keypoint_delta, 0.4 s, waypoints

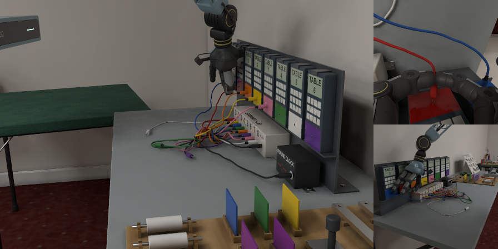R 136 306 1544, 10 94 32, -15 -31 94, 0, tips 0 -13 159, 30 103 172, 0 8 161, -30 103 172. Base. Camera 411, -1 27 96, 100 3 0

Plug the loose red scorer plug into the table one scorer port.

R513494500490500500490500500t500518488i500497502m500473480r500497501 B500500500
